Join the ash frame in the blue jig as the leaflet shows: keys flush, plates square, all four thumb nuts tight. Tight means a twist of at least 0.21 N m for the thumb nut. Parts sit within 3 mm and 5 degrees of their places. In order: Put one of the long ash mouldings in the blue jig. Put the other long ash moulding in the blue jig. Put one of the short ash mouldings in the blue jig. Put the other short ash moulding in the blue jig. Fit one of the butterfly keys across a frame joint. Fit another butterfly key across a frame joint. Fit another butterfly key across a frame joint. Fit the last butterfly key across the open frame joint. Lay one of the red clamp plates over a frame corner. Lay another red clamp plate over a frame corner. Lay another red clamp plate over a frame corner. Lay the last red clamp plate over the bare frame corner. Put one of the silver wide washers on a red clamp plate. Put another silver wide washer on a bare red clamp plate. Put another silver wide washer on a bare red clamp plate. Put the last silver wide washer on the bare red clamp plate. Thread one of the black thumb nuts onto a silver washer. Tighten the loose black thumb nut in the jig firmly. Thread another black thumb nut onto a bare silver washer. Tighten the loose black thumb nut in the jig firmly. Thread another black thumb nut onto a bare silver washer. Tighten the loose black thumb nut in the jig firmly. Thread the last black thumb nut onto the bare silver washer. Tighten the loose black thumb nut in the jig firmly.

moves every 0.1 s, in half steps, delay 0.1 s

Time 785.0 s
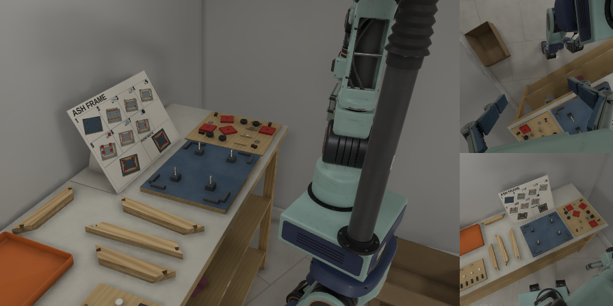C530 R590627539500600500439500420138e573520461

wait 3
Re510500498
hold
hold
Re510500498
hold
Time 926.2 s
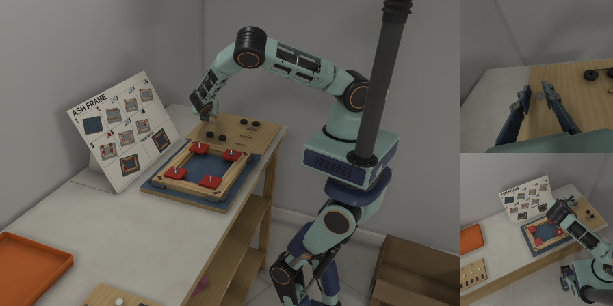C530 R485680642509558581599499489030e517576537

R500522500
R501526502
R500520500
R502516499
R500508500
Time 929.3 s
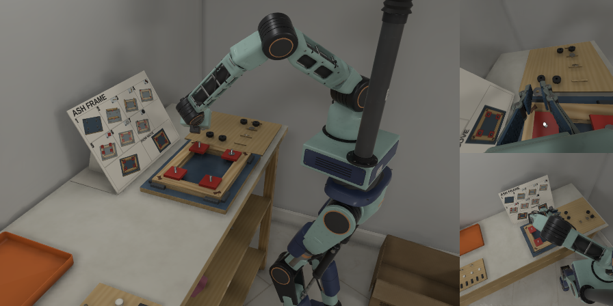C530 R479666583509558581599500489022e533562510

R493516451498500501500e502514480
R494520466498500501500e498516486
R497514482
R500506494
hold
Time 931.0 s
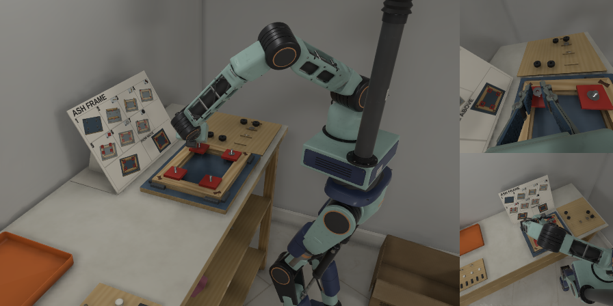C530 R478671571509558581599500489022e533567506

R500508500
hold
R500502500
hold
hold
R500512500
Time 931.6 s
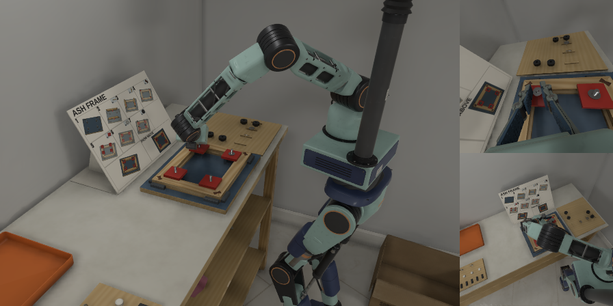C530 R478672571509558581599500489022e532567506

R500522500502500499500
R498518501
R500508500500500500510
R500502500498500501508
hold
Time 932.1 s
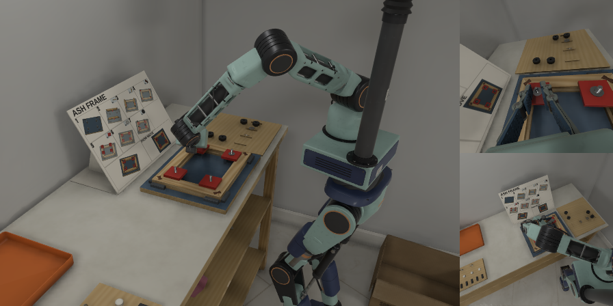C530 R478675571509558581599500489028e531570505

hold
R500496500
R504472505498502501500
R512450514494506507500
R541456546484518524500
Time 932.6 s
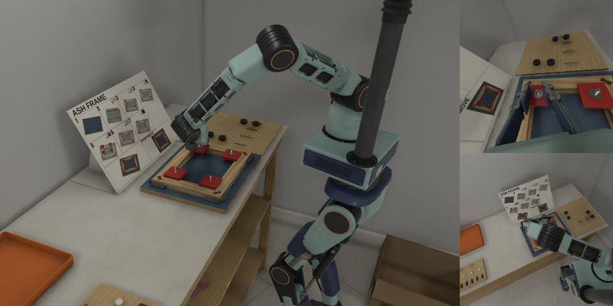C530 R479670573509560580599502487030e533564507

R566474576471532540500
R579490591464540543500
R582498594461546542500e544416595
R584502593460548540500
R581502590461550536500
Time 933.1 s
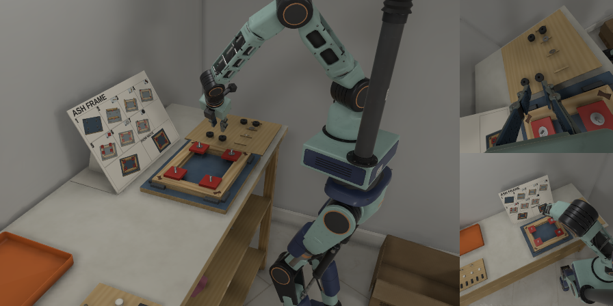C530 R499667596506585552580527447030e545540531

R581502590462552529500
R578502589461554525500e541470613
R577502585462552522500e530488598
R573502582464550517500e526498600
R561508570468544511500
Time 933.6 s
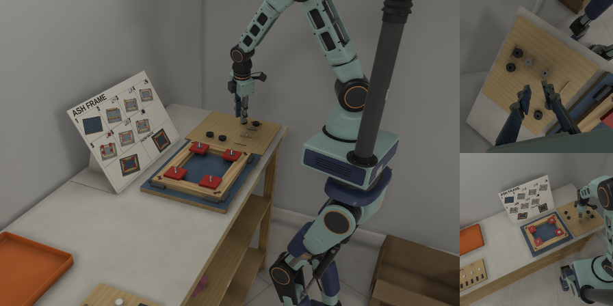C530 R520667620502599516538514408030e555533561

R550518557475536508500
R534530540483526505500
R523538523487516501500
R514544514494510500500
R504546505
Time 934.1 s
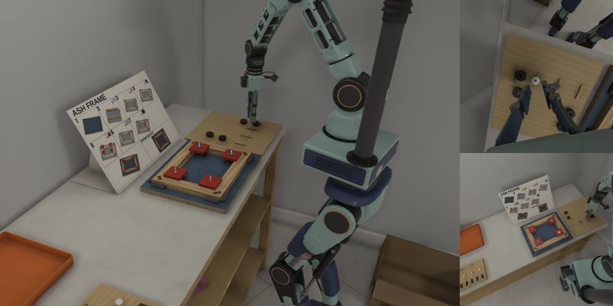C530 R528676631500600499516499401030e553539578

R503534501
hold
hold
hold
hold
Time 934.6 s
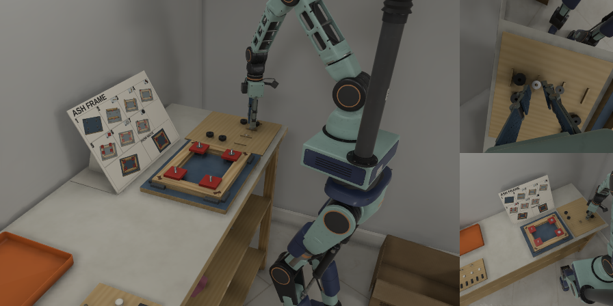C530 R529680631500600500515500401030e552541580

R496508500
R493516499
R496520500
R498518501
R500512500
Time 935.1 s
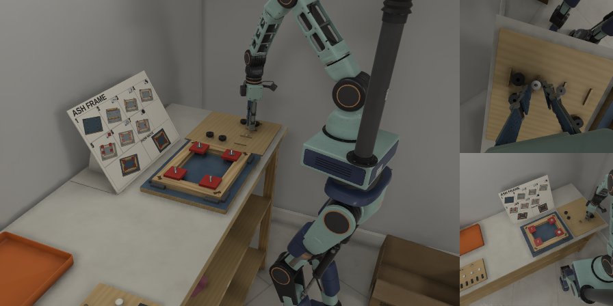C530 R528684631500600500515500401030e550543582

R500506500
hold
hold
R500500500500502500488
hold
R499500498500500500500
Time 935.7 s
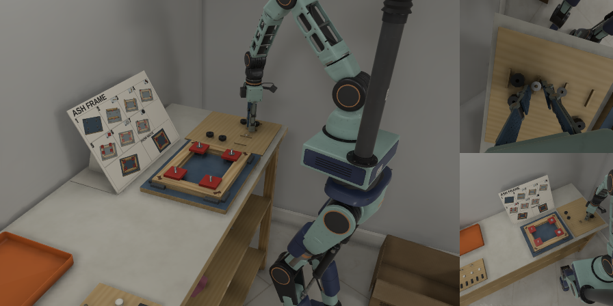C530 R528684631500600500515500401025e550544582

hold
hold
hold
R500466500
R498432494
R482416473
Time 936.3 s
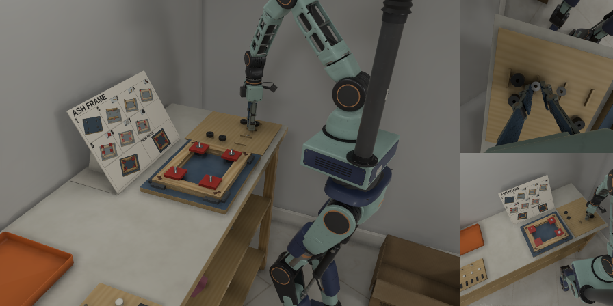C530 R527679630500600500515500401022e553540579

R461424449e518464434
R441452421e502476432
R428482400e490490439
R421498394e483498444
R422500396e481502449
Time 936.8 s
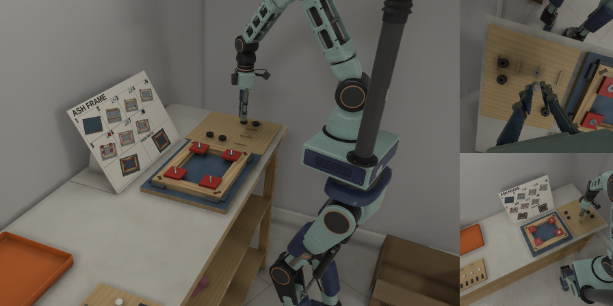C530 R514666611501600500515500401022e554534561

R422500396e480504452
R422500396e479506455
R421500394e478510453
R421500392e476514452
R421500392e476518452
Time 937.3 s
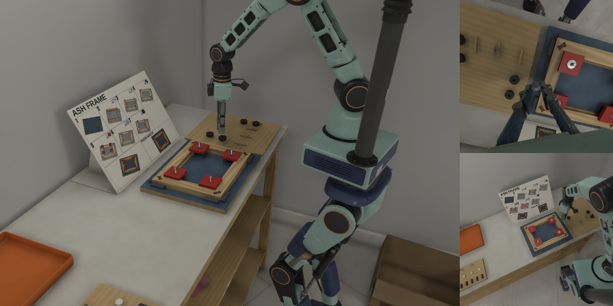C530 R493666581501600500515500401022e548536547

R421500394e474522452
R422500396e472526453
R424500395e470528454
R423500393e470532454
R425502397e469538457
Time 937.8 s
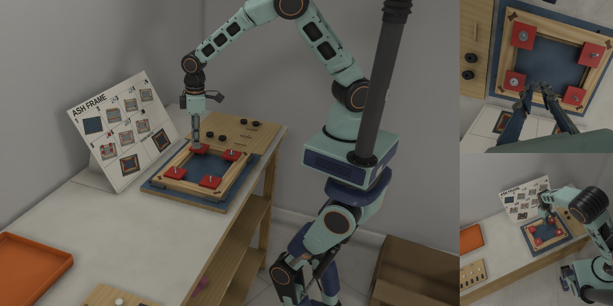C530 R472666551501600500515500401022e539545533

R433504411e471538462
R443506424e474536468
R459514443e479532476
R472520464
R486514482
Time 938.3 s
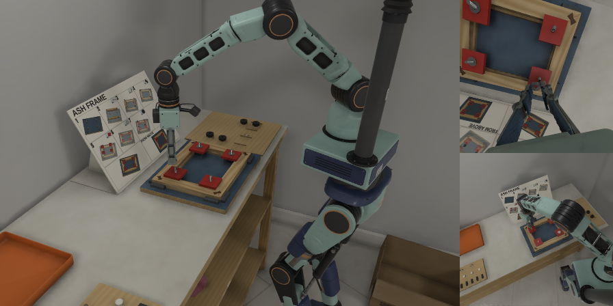C530 R457668530501600500515500401022e532555525

R496504495499500503500
hold
hold
R503500503501500493500
R507502501502500484500
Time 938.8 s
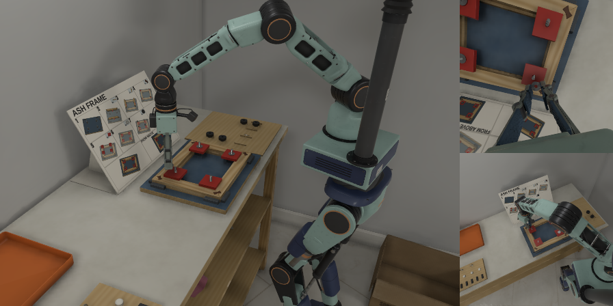C530 R456670529501600500515500401022e531556525

R510504502503500477500
R510502502504500472500
R510502502504500472500
R510504502502500478500
R507508501501500487500
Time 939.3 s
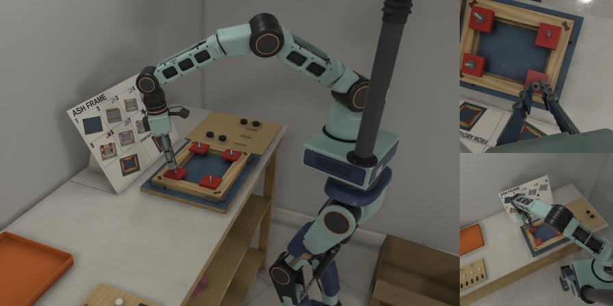C530 R458670530523597503515500401022e523568526

R504508500501500493500
R500506500
hold
hold
hold
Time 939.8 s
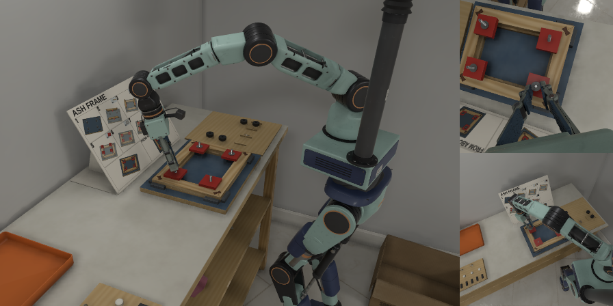C530 R459671530528596504515500401022e521571526

R500502500
R500504500
R500508500
R500508500
R500508500
hold
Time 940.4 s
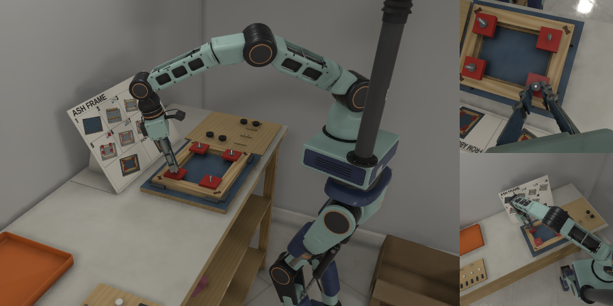C530 R459673530528596504515500401022e521572526

hold
R500504500
R500510500
R500510500
R500506500498500501510
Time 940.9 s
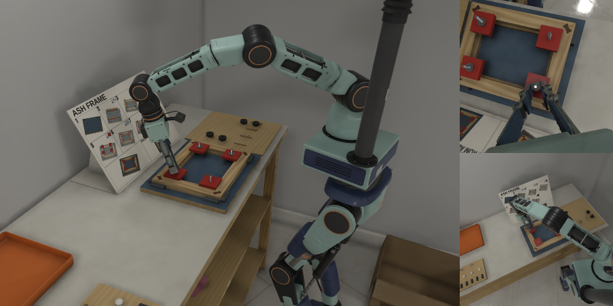C530 R459675530528596504515500401022e521572526

R500502500498500501508
hold
hold
R501494502500498500500
R506474508500494500500
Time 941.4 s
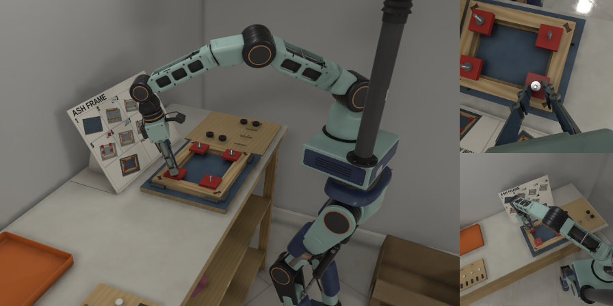C530 R459674530527596503515499401030e521572526

R517454521498490501500
R542458554493474503500
R565476588488458507500
R575490603486452508500e552416548
R577498602488450507500e549432549
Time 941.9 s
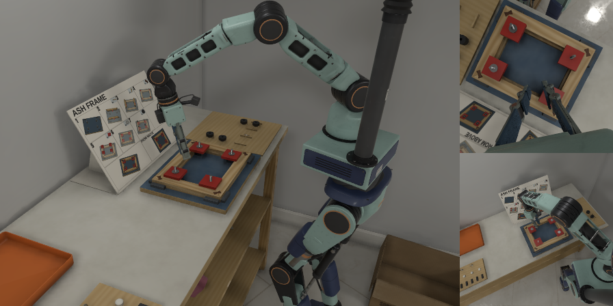C530 R471666547521598502543493410030e531553534

R577502602490450506500e547442556
R576500600490450506500e546450559
R577500602492448506500
R577500602492448508500
R576500599492450508500
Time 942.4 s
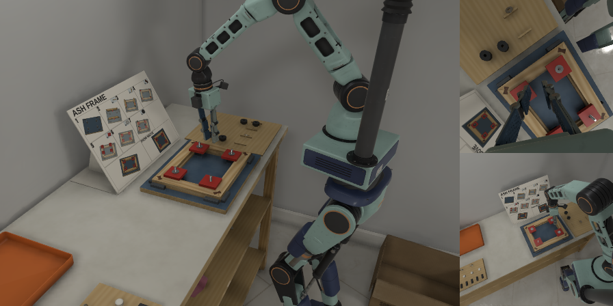C530 R492667575513599501581490442030e545539551

R577500602494450507500
R578500604496448506500
R576500600496448506500
R575502597497450508500
R571506594497452508500e540492549
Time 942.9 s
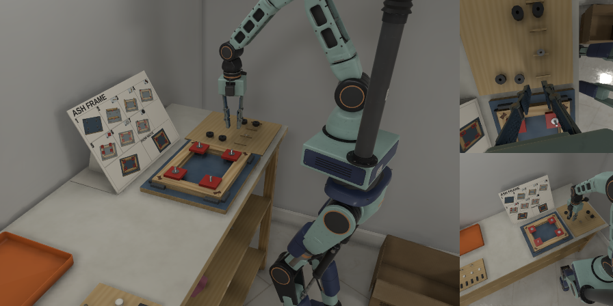C530 R513667604505600500599495486030e558533568

R557514576498460505500
R542524554500472504500
R526534537501482502500
R516542522501488502500
R506548510
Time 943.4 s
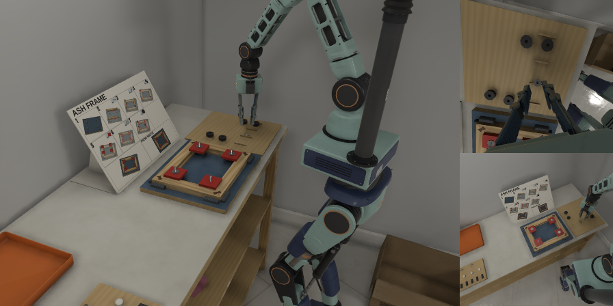C530 R523674618500600499599500512030e561535579

R503546503
R500528500
hold
R499500498
hold
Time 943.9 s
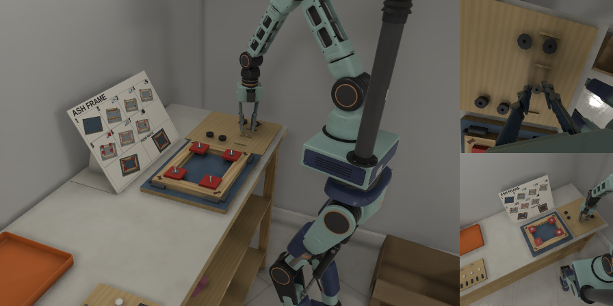C530 R523681618500600499599500512030e558538582

R500502500
R499508498
R497516497
R497520497
R498518501
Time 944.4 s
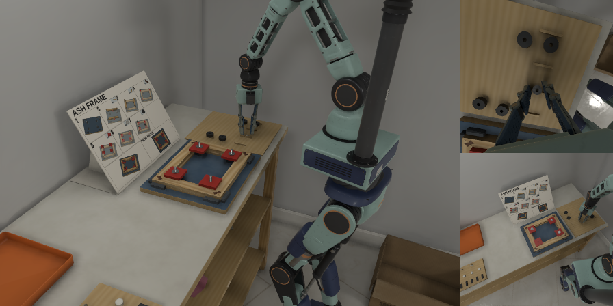C530 R522683618500600499599500512030e557540583

R502516499
R503518501500500500488
hold
hold
hold
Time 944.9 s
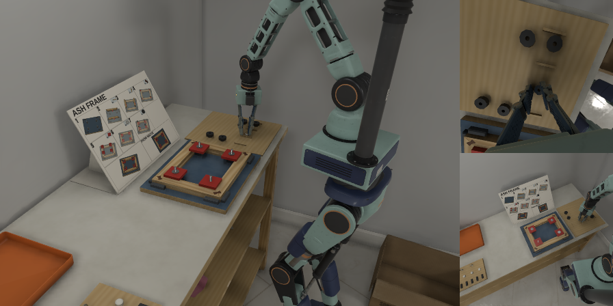C530 R522684618498600499599502512019e557540584

hold
hold
R499502503500500500500
hold
R500502500
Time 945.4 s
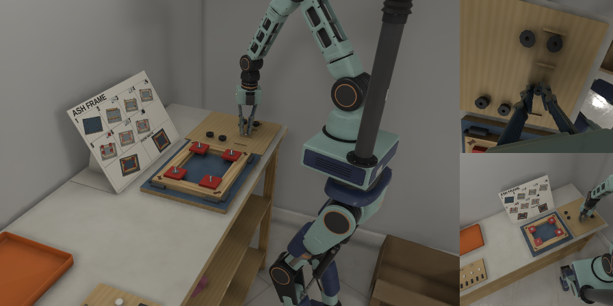C530 R521684618497600499599503512018e558540585

hold
R500500500500500500500
hold
hold
hold
hold
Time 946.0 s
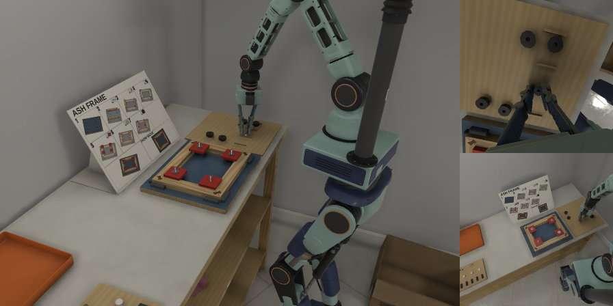C530 R521684618497600499599503512018e558540585

R500500500500500500512
hold
hold
hold
R504496498500500496500
R512484497502500490500
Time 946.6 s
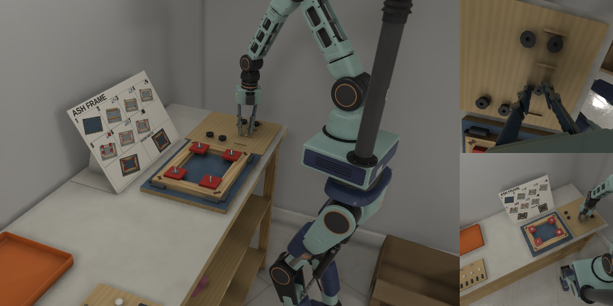C530 R522683618498600499599503512030e557540584

R514482498501500493500
R508490499500500496500
hold
hold
hold
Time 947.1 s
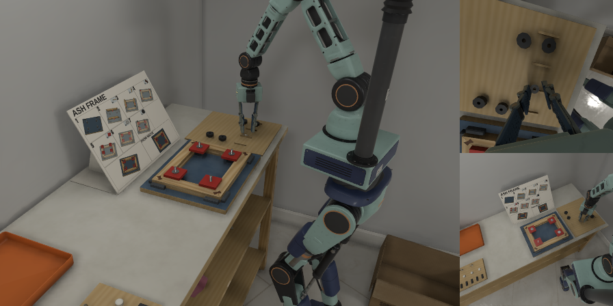C530 R524681618502600500599498512030e557538581

R502480499504506498500
R499462498512514497500
R498468494524530494500
R495486493534544492500
R493498494540550492500e446508407
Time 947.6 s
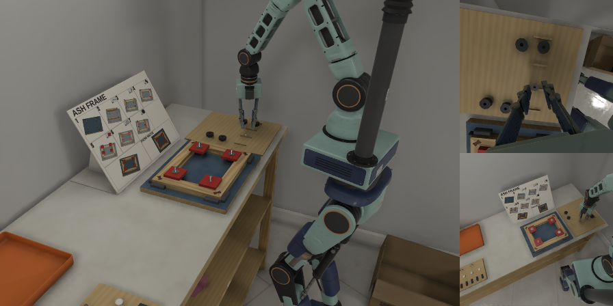C530 R524675617506599512600495495030e554535568

R495504493546550496500e439522404
R497514497539540499500
R495526498524524501500
R498524501513510499500
R500510500
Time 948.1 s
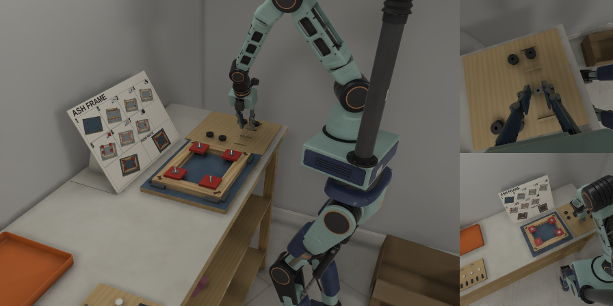C530 R523679616516591538592500460030e541542550

R500502500
R500502500500500500500
hold
R500506500
R503516501
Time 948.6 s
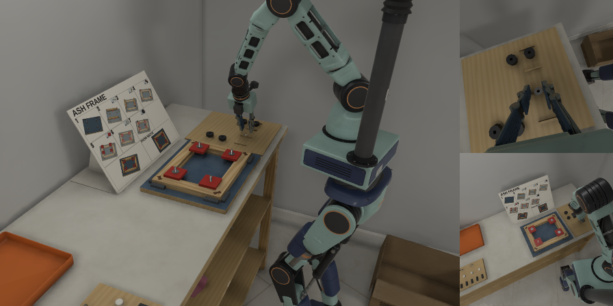C530 R523680616517591539591500459030e540543549

R501522502
R500522500
R500516500
R500512500
R500508500498500501500
